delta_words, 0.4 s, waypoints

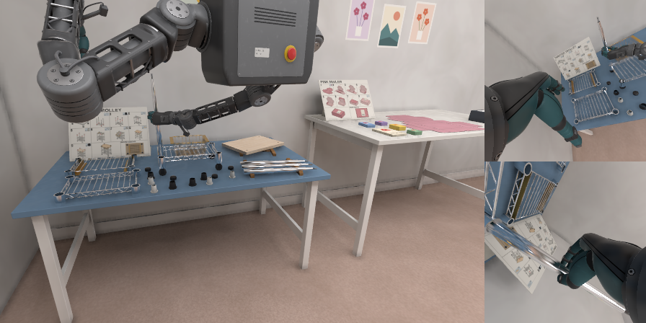R -438 276 1401, -48 -1 88, -87 4 -48, 15, tips 15 30 124, 22 60 125, 4 60 125, -12 60 122. L -502 29 912, 0 100 0, 54 0 -84, 96, tips 15 12 123, 21 -106 124, 4 -106 125, -13 -107 122. Base. Camera 529, 1 34 94, 100 -2 0

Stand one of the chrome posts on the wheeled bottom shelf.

R right 2 down 20 near 1 tipaway 0 close 14t500523492i498487495m500494498r500496499 L away 1 B500500500
